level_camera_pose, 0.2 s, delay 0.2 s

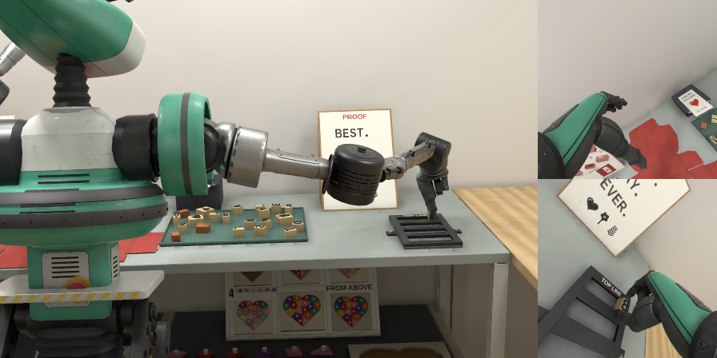R 377 515 1669, 21 97 10, 1 -10 99, 10, tips 15 30 124, 15 65 125, 7 45 63, -10 43 56, -22 41 51. L -406 150 1786, 0 100 0, -1 0 -100, 96, tips 15 12 123, 21 -106 124, 4 -106 125, -13 -107 122, -28 -104 102. Base. Camera 551, -1 25 97, 100 4 0
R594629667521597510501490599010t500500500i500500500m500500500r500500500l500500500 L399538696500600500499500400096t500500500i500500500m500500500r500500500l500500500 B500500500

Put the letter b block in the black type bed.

R596629667521598500502500600000t501510498i502488497 L398538696
